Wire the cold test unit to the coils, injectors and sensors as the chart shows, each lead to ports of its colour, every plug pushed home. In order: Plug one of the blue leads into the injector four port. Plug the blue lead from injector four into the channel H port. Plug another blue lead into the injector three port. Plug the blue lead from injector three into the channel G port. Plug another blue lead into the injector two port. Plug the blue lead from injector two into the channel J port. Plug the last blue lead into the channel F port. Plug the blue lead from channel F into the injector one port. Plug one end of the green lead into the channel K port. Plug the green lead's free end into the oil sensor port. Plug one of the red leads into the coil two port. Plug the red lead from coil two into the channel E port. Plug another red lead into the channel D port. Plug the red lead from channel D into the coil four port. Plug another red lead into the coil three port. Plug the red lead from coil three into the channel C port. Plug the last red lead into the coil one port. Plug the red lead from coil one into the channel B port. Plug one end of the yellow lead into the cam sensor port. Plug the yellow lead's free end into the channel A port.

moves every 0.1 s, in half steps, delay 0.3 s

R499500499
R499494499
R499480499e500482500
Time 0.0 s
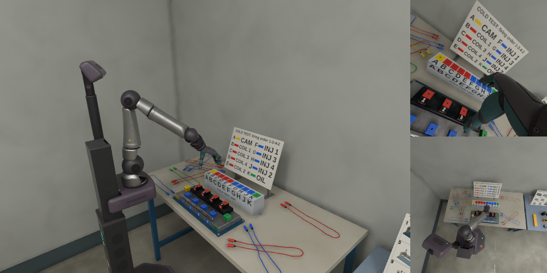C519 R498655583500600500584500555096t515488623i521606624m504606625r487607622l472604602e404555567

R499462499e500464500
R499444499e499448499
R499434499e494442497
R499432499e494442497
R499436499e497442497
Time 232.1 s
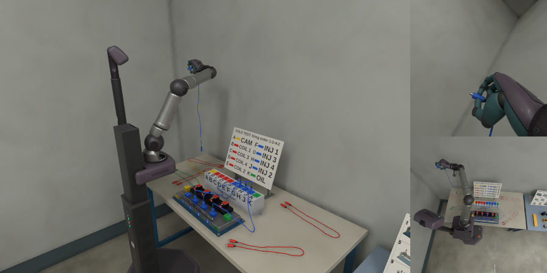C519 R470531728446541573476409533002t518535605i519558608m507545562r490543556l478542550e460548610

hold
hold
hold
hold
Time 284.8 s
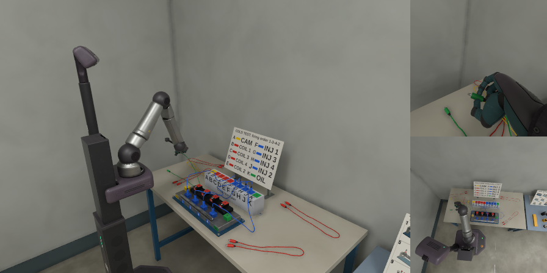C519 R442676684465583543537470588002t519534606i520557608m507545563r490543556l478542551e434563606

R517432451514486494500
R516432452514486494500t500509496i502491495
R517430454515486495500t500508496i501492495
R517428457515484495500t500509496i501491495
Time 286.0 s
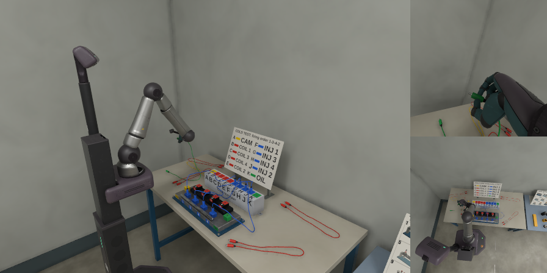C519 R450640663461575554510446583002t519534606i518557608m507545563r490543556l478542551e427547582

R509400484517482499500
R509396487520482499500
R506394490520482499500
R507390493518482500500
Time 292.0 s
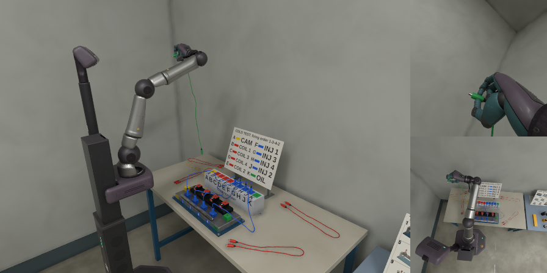C519 R455506657446541573475409533002t518534606i519557607m507545563r490543556l478542551e421543572

hold
hold
hold
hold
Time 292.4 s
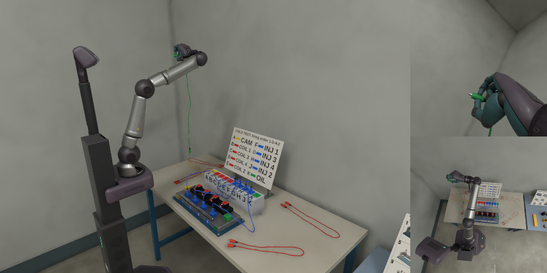C519 R455506657446541573475409533002t518534606i519557607m507545563r490543556l478542551e421543572

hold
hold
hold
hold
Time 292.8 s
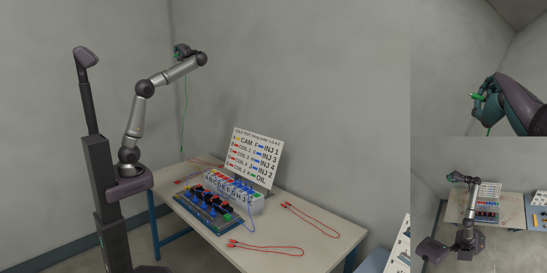C519 R455506657446541573475409533002t518534606i519557607m507545563r490543556l478542551e421543572

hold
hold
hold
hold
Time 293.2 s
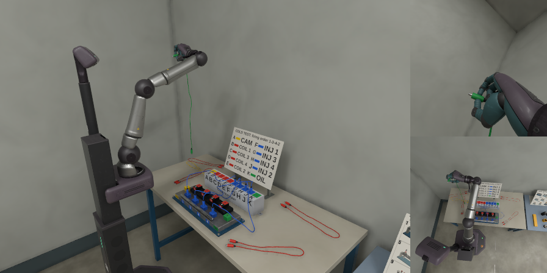C519 R455506657446541573475409533002t518534606i519557607m507545563r490543556l478542551e421543572

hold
R501498496500502500500
R503498494
R504498493
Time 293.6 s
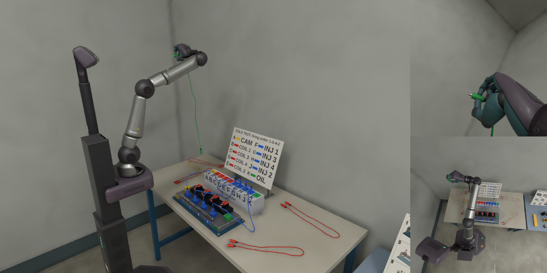C519 R455506657446541573475409533002t518534606i519557607m507545563r490543556l478542551e421543572

R505498491499502501500
R506498490499504501500
R508500488499504501500
R509500487499506501500
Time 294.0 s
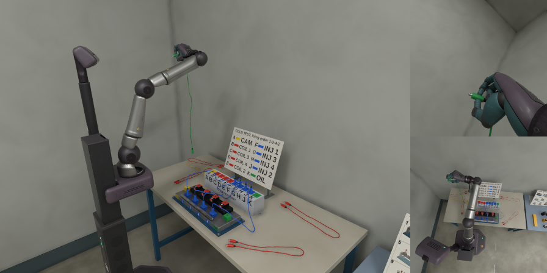C519 R455506656446541573476409534002t518534606i519557607m507545563r490543556l478542551e421543572

R512500487500506503500
R513500485499506504500
R515500484497506503500
R517500481497508503500
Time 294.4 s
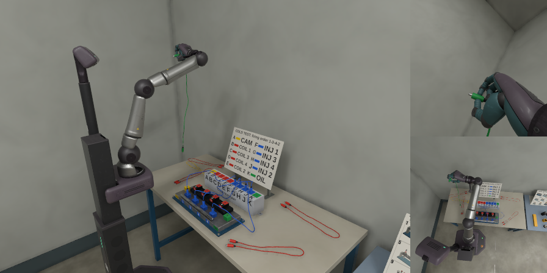C519 R457506655448541574478409535002t518534606i519557607m507545563r490543556l478542551e420542571

R520500480497508503500
R521500479497508506500
R523502477497510506500
R524502476497510506500
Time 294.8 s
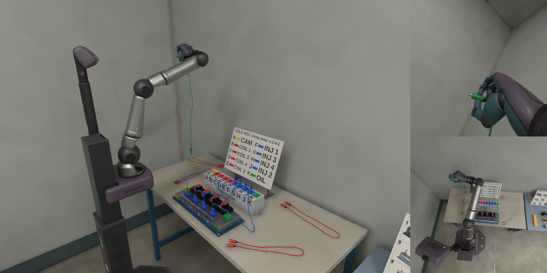C519 R460506653450541576481409537002t518534606i519557607m507545563r490543556l478542551e420542570

R525502474497512506500
R525500474497510506500
R525500474496510507500
R527500476496510507500
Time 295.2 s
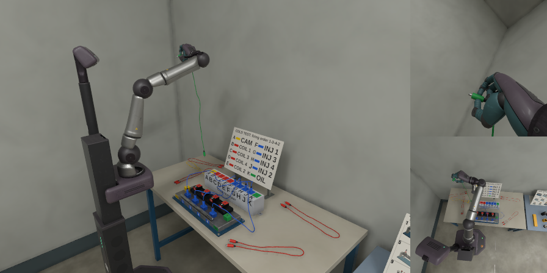C519 R464506650452541578486409539002t518534606i519557607m507545563r490543556l478542551e419542569

R527502476496512507500
R528502474497512506500
R525502474497512506500
R528502474497512506500
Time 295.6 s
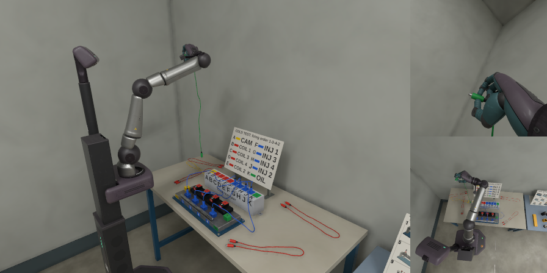C519 R469507647455540580492409541002t518534606i519557607m507545563r490543556l478542551e419541568

R528500474497512506500
R528502474497512506500
R527502476497512506500
R525502474497512506500
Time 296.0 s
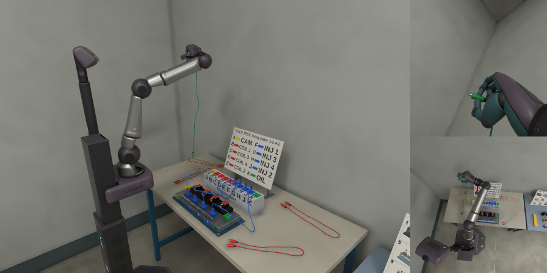C519 R473507643459540582498410543002t518534606i519557607m507545563r490543556l478542551e419541567

R525500474499510507500
R524500476499510507500
R526500477499510507500
R523502477497510506500
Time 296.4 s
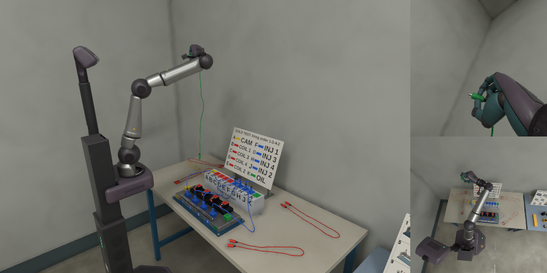C519 R478508640463540584504410544002t518534606i519557607m507545563r490543556l478542551e418541566

R521500479497510506500
R517500481497508506500
R516500482499508504500
R515500484499508504500
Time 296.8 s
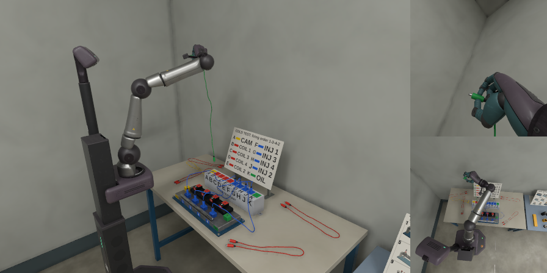C519 R483508636466539586510411545002t518534606i519557607m507545563r490543556l478542551e419541565

R513500485
R512500487500506503500
R511500488500504503500
R508500488500504503500
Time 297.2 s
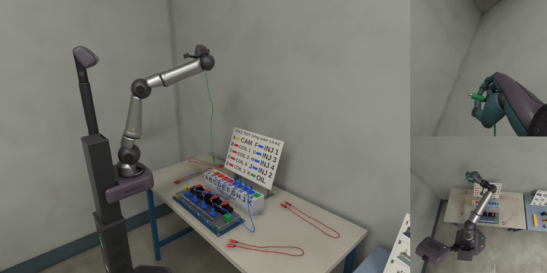C519 R486508634469539587514412545002t518534606i519557607m507545563r490543556l478542551e419541565

R506500490500504503500
R505500491
hold
R501498493500502500500
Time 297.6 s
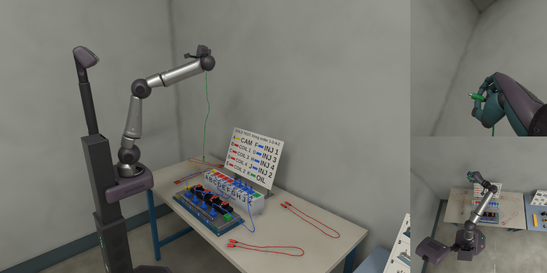C519 R488508632471539587517412545002t518534606i519557607m507545563r490543556l478542551e419541565

hold
R498498496
hold
hold
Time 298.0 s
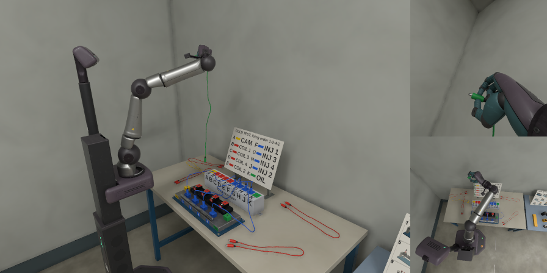C519 R489509632471539588518412545002t518534606i519557607m507545563r490543556l478542551e419541565

hold
hold
R494500497
hold
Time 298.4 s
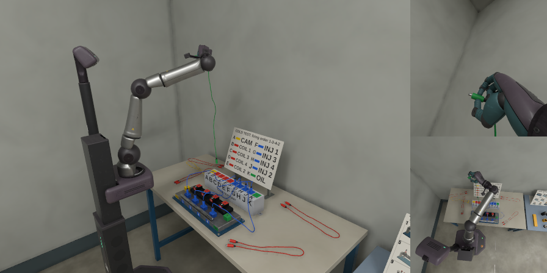C519 R489509632472539588518412545002t518534606i519557607m507545563r490543556l478542551e419541565

hold
R496498499
hold
hold
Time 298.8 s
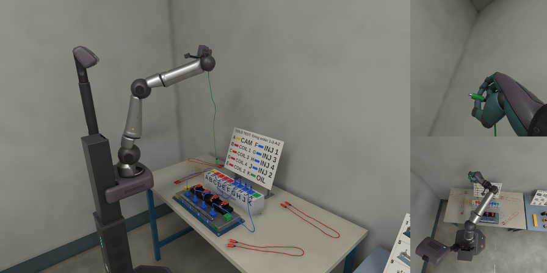C519 R489509632472539588518412544002t518534606i519557607m507545563r490543556l478542551e418541564

B500498500
B501493500
B502484500
B502474500
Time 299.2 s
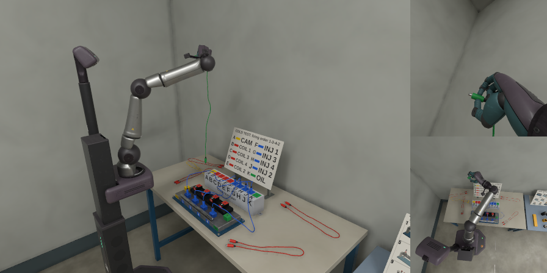C519 R489509632472539588518412545002t518534606i519557607m507545563r490543556l478542551e418541565

B503465500
B504458500
B505451500
B505445500
